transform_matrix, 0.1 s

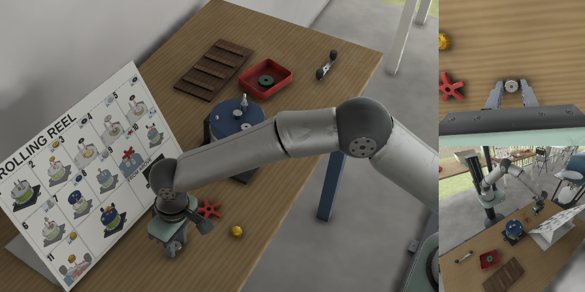R 605 251 18, 0 0 -100, 6 100 0, 32. Camera 195 784 1056, 34 -59 -74, -87 -50 1
matrix: -0.998 0.059 -0.004 0.605 0.059 0.998 0.002 0.251 0.004 0.002 -1.000 0.018; gripper: 0.032

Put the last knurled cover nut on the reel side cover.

matrix: -0.998 0.060 -0.004 0.605 0.060 0.998 0.002 0.251 0.004 0.002 -1.000 0.015
